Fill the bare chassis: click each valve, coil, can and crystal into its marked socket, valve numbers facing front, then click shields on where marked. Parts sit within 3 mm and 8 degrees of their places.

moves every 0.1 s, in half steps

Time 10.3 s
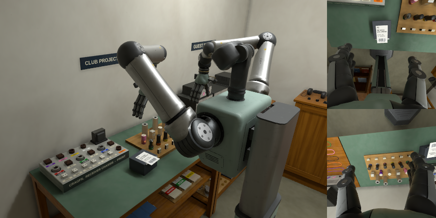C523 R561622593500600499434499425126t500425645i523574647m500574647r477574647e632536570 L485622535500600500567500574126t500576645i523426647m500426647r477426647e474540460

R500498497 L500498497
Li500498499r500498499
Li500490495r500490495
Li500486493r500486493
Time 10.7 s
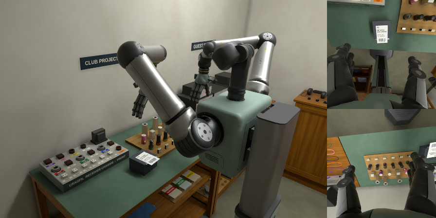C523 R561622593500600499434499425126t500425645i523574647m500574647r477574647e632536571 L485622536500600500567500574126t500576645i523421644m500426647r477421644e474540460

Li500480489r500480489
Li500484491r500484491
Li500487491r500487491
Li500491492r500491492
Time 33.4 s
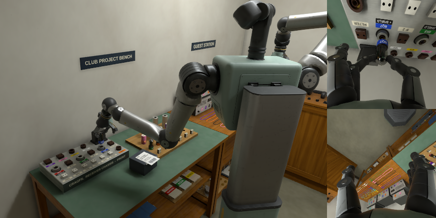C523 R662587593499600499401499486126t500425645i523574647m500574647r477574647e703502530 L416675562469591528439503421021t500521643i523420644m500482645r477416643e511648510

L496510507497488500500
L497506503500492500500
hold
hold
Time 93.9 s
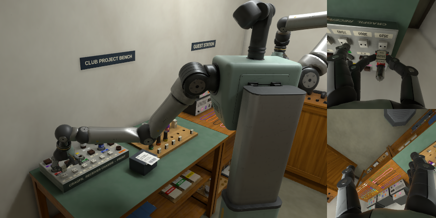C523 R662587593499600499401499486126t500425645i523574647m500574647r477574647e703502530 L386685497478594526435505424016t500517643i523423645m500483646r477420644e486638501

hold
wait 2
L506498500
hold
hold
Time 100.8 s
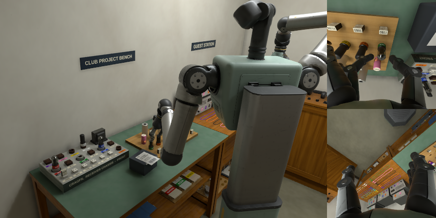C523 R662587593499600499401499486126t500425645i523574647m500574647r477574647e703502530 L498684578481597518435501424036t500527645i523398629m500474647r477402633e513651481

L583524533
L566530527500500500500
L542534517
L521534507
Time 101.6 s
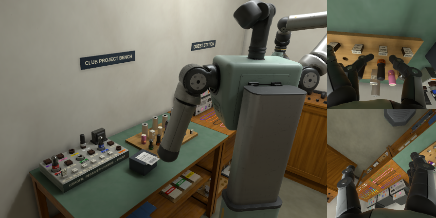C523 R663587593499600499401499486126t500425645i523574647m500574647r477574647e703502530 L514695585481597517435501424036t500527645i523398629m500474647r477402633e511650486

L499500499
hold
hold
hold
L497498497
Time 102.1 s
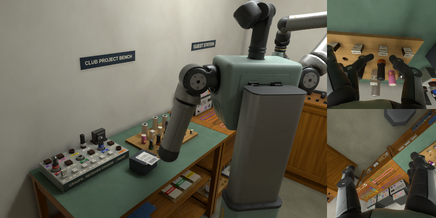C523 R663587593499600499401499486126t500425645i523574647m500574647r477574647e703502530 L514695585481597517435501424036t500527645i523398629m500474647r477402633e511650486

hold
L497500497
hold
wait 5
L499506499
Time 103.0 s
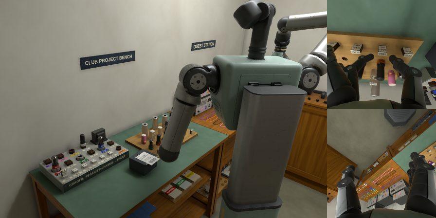C523 R663587593499600499401499486126t500425645i523574647m500574647r477574647e703502530 L514695584481597517435501424036t500527645i523398629m500474647r477402633e511650486

L496516499t500499500m500502500
L496524499t500498500m500505499
L497524497t500489497i500504503m500517495r500498498
L497518497t500498500i500499500m500502500r500496496
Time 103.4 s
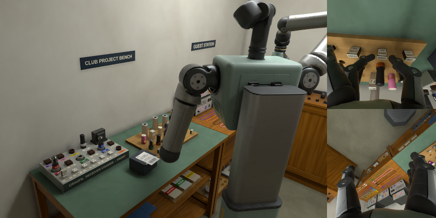C523 R663587593499600499401499486126t500425645i523574647m500574647r477574647e703502530 L513700584481597517435501424028t500525644i523398630m500479646r477402633e512651485

L499510499t500496500m500502501
Lt500495499i500499499m500507498r500495496
Lt500478491i500505504m500532484r500498498
Lt500466481i500506505m500548466r500502501
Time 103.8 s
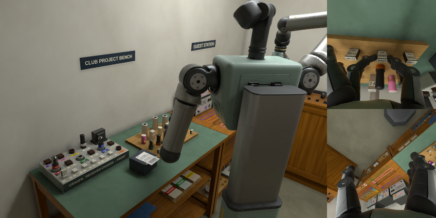C523 R663587593499600499401499486126t500425645i523574647m500574647r477574647e703502530 L513701585481597517435501424019t500521644i523399630m500484645r477401632e513651485

Lt500463478i500506505m500549462r500506504
Li500506505r500505504
L500492497i500506505r500503502
L500484497i500507505r500501501
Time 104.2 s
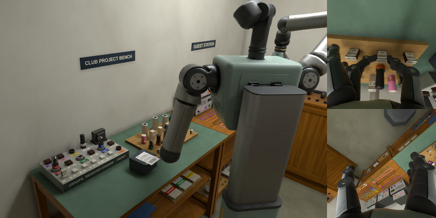C523 R663587593499600499401499486126t500425645i523574647m500574647r477574647e703502530 L513701584481597517435501424017t500519643i523406636m500485644r477410639e512651485

L499474499i500507504
L497464497i500507504r500502501
L490454493i500507504r500501501
L479446484i500507504r500501501e492498497
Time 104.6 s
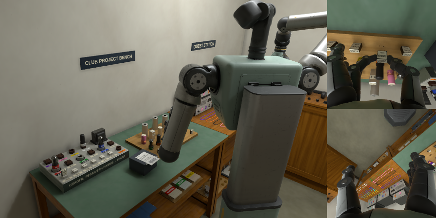C523 R663587593499600499401499486126t500425645i523574647m500574647r477574647e703502530 L512694584481597517435501424017t500519643i523414641m500485644r477412640e511650485

L459446470i500507504r500502501e494500483
L441452460r500501500e504500470
L425460450e517500463
L415470443500500500500e527502462
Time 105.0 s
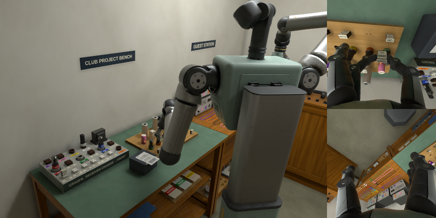C523 R662587593499600499401499486126t500425645i523574647m500574647r477574647e703502530 L500683576481597518435501424017t500519643i523420645m500485644r477416643e513650479

L413478440e537504466
L413484443500500500500e542506480
L410488443e544506493
L408492442e545506506
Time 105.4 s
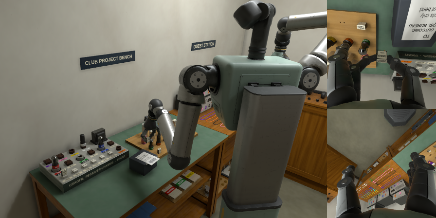C523 R663587593499600499401499486126t500425645i523574647m500574647r477574647e703502530 L481680563483597518435502424017t500519643i523421645m500485644r477417644e523652474

L408494442501500501500e541506519
L408498442
L407498440
L407498440
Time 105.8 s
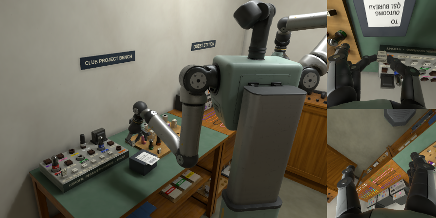C523 R663587593499600499401499486126t500425645i523574647m500574647r477574647e703502530 L461679550483597519435503424017t500519643i523421645m500485644r477417644e532653481

L408500442500500500500
L407500440
L408498442
L408496442501498501500
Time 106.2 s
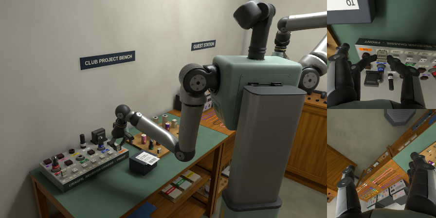C523 R662587593499600499401499486126t500425645i523574647m500574647r477574647e703502530 L442680538483597519434504425017t500519643i523421645m500485644r477417644e528653493

L408498442
L407500440500500500500
L410500440
L413500440
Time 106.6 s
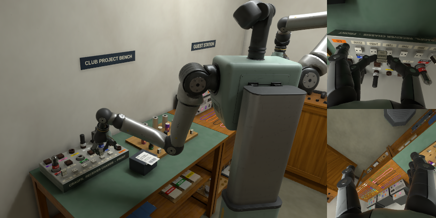C523 R662587593499600499401499486126t500425645i523574647m500574647r477574647e703502530 L422680525484597520435505425017t500519643i523421645m500485644r477417644e515650502

L411500439
L414502442
L421504446
L432506455
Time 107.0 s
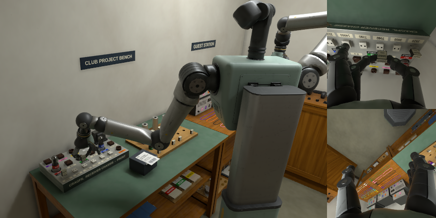C523 R662587593499600499401499486126t500425645i523574647m500574647r477574647e703502530 L403681513484597520434505425017t500519643i523421645m500485644r477417644e499645503

L452510466
L469512477
L484512487
L497510494
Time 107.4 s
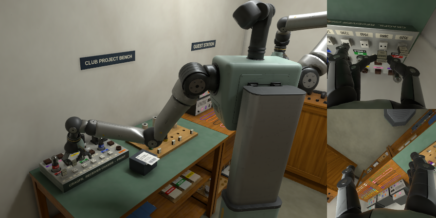C523 R662587593499600499401499486126t500425645i523574647m500574647r477574647e703502530 L395684508484597520434505425017t500519643i523421645m500485644r477417644e492642502

L501506499
hold
hold
hold
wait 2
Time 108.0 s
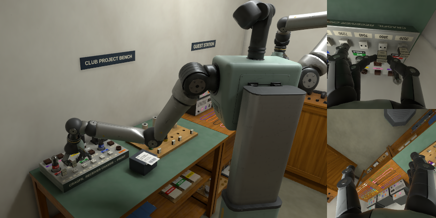C523 R662587593499600499401499486126t500425645i523574647m500574647r477574647e703502530 L395685508483597520435504424017t500519643i523421645m500485644r477417644e493642502

L504496499
hold
hold
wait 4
L501504499499500501500
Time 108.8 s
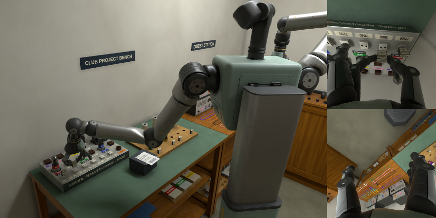C523 R662587593499600499401499486126t500425645i523574647m500574647r477574647e703502530 L395685508483597520435504424017t500519643i523421645m500485644r477417644e493642502

L500508497496498501500
L500510497
L501508499
L501508499
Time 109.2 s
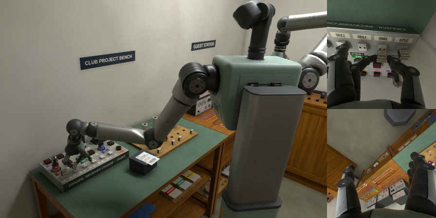C523 R662587593499600499401499486126t500425645i523574647m500574647r477574647e703502530 L395687508483597518435503424017t500519643i523421645m500485644r477417644e493643501

L501510499
L501510499
L503508497
hold
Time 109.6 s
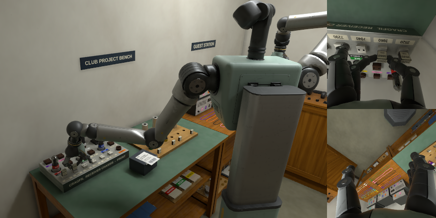C523 R662587593499600499401499486126t500425645i523574647m500574647r477574647e703502530 L395690507483597518435503424017t500519643i523421645m500485644r477417644e494643502

hold
hold
L501510499
L501522499
L503526500
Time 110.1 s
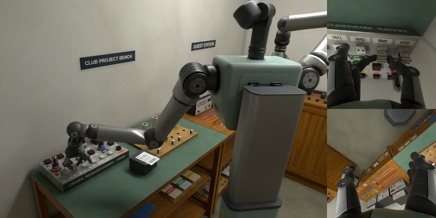C523 R663587593499600499401499486126t500425645i523574647m500574647r477574647e703502530 L395690507482597518435502424016t500518642i523421645m500484644r477417644e494643502

L503532500
L503534500
hold
hold
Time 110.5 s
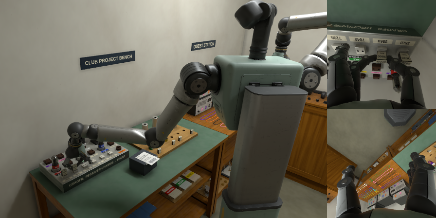C523 R663588593499600499401499486126t500425645i523574647m500574647r477574647e703502530 L395691507481597518435502424016t500518642i523421645m500484644r477417644e494643502

L503518500
L503506500t500468482m500548465
L503500500t500470484m500545469
L503492500t500472486m500542473
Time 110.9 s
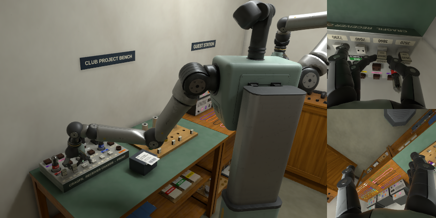C523 R662587593499600499401499486126t500425645i523574647m500574647r477574647e703502530 L395690507483597518435503424017t500519643i523421645m500484645r477417644e494643502

Lt500473487m500540475
Lt500474488m500538477
L503494497t500475489m500537479
Lt500476489m500535480
Lt500482493m500527487r500496497
L501496499t500494498m500510497r500498499
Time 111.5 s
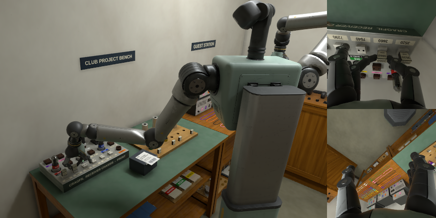C523 R662587593499600499401499486126t500425645i523574647m500574647r477574647e703502530 L395690507483597518435503424017t500519643i523421645m500484645r477417644e494643502

Lt500501500m500501500r500499500
L501486499m500500499
L504472501t500501499m500500499
L514462509m500500499
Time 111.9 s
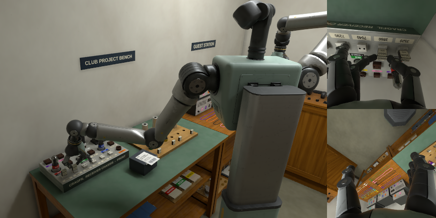C523 R662587593499600499401499486126t500425645i523574647m500574647r477574647e703502530 L395687508483597518435503424022t500522644i523421645m500483645r477416643e494643502

L530462518t500503500i500496498m500496500r500497498
L551468534t500504501i500489494m500494501r500491494
L566476550t500503501i500486492r500487491e550522496
L576486560t500504501i500487491m500494501r500487490
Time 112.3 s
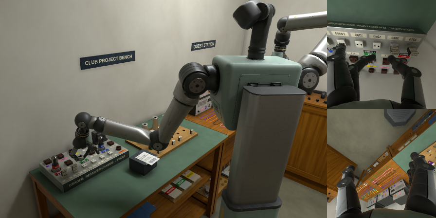C523 R662587593499600499401499486126t500425645i523574647m500574647r477574647e703502530 L405680515483597518435502424028t500524644i523412640m500478646r477409639e501646501

L583490564501502501500t500503501i500489492r500491493
L587492565i500491493r500493494
L587494565501500501500i500492494r500495496
L585496565i500495496
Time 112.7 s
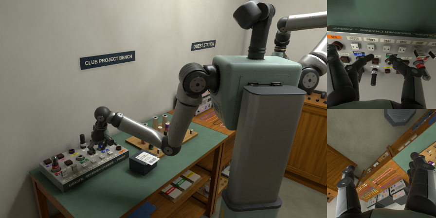C523 R662587593499600499401499486126t500425645i523574647m500574647r477574647e703502530 L423679529481597518435501424034t500527645i523400632m500475646r477399631e516651499

L585498565504500501500t500501500
L585500565e545508469
L585500565
L583500564503500503500
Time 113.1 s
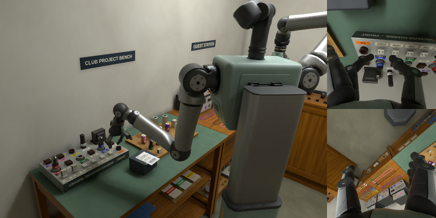C523 R662587593499600499401499486126t500425645i523574647m500574647r477574647e703502530 L441678544480596519435502424035t500527645i523398630m500475646r477398630e525653491

L586500567
L585500565504502501500
L583498567504502501500
L582498565504500501500
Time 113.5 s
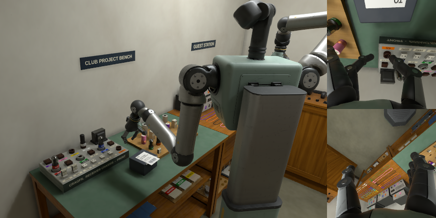C523 R663587593499600499401499486126t500425645i523574647m500574647r477574647e703502530 L460678559478595521435501424035t500527645i523398630m500474646r477398630e526653482

L583500564503500503500
L585500565503500503500
L583500567504500501500e438490505
L583500567504502501500e439488524
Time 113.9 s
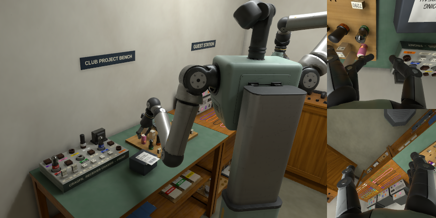C523 R662587593499600499401499486126t500425645i523574647m500574647r477574647e703502530 L479679574475594522436501423035t500528645i523398630m500474646r477398630e513650478

L582498565504502501500
L583496567504500501500
L582498565
L582498565503500503500
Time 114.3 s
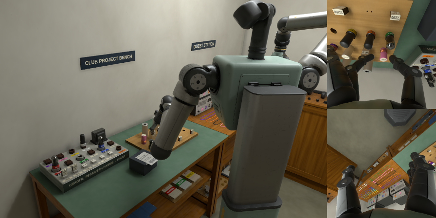C523 R662587593499600499401499486126t500425645i523574647m500574647r477574647e703502530 L497679588473593524435501424035t500528645i523398630m500474646r477398630e502647488

L583498567
L583498567504500501500
L582498565
L582498565503500500500
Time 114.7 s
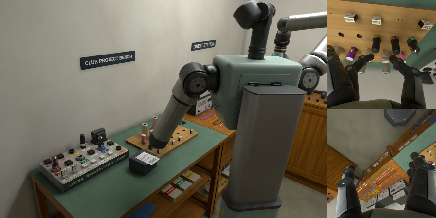C523 R662587593499600499401499486126t500425645i523574647m500574647r477574647e703502530 L515679603471592526436501424035t500528645i523398630m500474646r477398630e500645506

L582500565501500501500
L585502565
L583504564503502500500
L582508562
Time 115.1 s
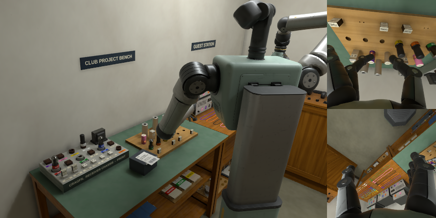C523 R663587593499600499401499486126t500425645i523574647m500574647r477574647e703502530 L534680618470592527435501424035t500528645i523398630m500474646r477398630e509642524

L583512564503500500500
L580520564
L576526560
L565536548
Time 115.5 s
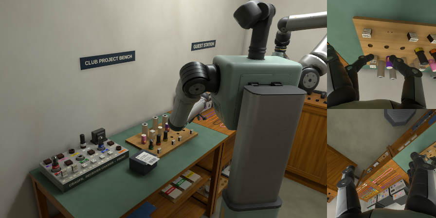C523 R663587593499600499401499486126t500425645i523574647m500574647r477574647e703502529 L552684632469591527436501423035t500528645i523398630m500474646r477398630e524637538

L548542537
L527544521
L511538509
L500528500
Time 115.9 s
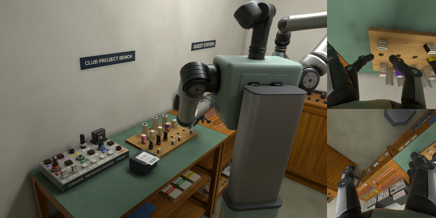C523 R663587593499600499401499486126t500425645i523574647m500574647r477574647e703502529 L559693638469591527436501424035t500528645i523398630m500474646r477398630e534634543

L499516499
L497506497
hold
hold
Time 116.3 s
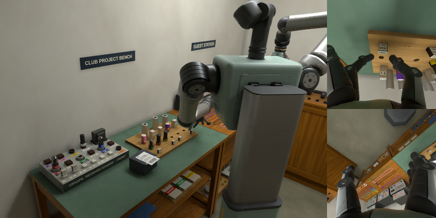C523 R663587593499600499401499486126t500425645i523574647m500574647r477574647e703502529 L559696638469591528435501424035t500528645i523398630m500474646r477398630e535634542

hold
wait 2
L497500497
L496500496
L496498496
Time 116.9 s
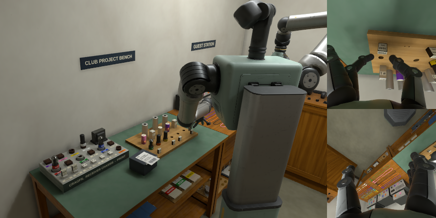C523 R663587593499600499401499486126t500425645i523574647m500574647r477574647e703502529 L559696638470591528435501424035t500528645i523398630m500474646r477398630e534634542

hold
hold
L499498499501500501500
hold
hold
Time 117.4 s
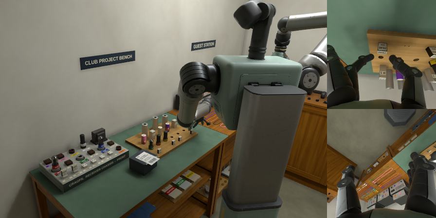C523 R663587593499600499401499486126t500425645i523574647m500574647r477574647e703502529 L559696638469591528435501424035t500528645i523398630m500474646r477398630e534634542

hold
L500506494
L501514493t500499500m500501500
L503520494t500497499m500504499
L501520496t500488497i500502502m500517495r500502502
